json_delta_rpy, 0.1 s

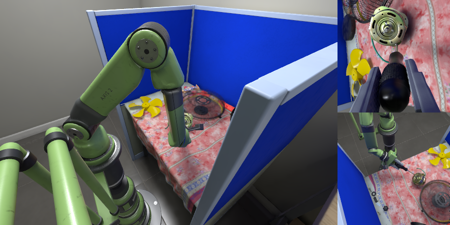R 350 -54 151, 51 58 -64, 7 -77 -63, 31. Camera 47 -410 646, 42 63 -65, 83 -56 0

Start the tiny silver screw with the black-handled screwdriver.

{"arm": {"position": {"x": -0.6, "y": 1.3, "z": 0.5}, "rotation": {"roll": -5.5, "pitch": -6.0, "yaw": 7.9}, "grip": 0.01}}
